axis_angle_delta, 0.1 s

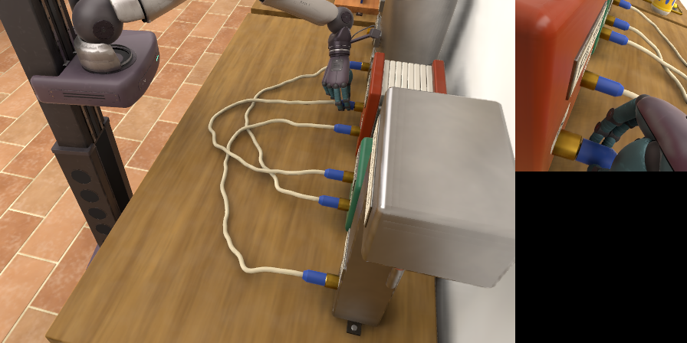R 703 117 61, 30 -10 -95, -29 -96 1, 18, tips 12 32 124, 24 65 126, 6 66 125, -10 43 56, -22 42 51. Base. Camera 544 -916 803, -7 70 -71, 99 10 0

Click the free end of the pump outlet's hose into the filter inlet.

position: 1.4 0.0 0.2; rotation: 0.51 -0.86 0.00 1.1; gripper: 0.3; thumb: 0.7 2.7 -1.0; index: -0.2 -1.5 -0.5; middle: 0.0 -1.5 -0.6; ring: 0.0 -0.1 0.0; little: 0.1 -0.1 0.1
base: 0.0 0.0 0.0
